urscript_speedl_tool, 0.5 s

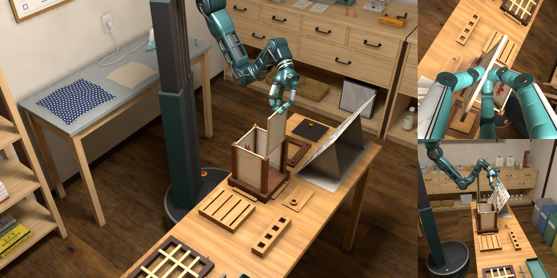R 212 988 1362, -29 81 -50, -81 7 58, 2, tips 0 -13 153, 7 4 151, -7 4 152. Base. Camera 1407, -3 63 77, 100 5 0

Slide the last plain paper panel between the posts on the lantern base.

speedl(in_tool([-0.014, 0.001, 0.018, 0.00, 0.00, 0.00]), a=5)
rq_move(255)
set_thumb([0.000, 0.000, 0.000])
set_index([0.000, 0.000, 0.000])
set_middle([0.000, 0.000, 0.000])
set_base([0.000, 0.000, 0.000])
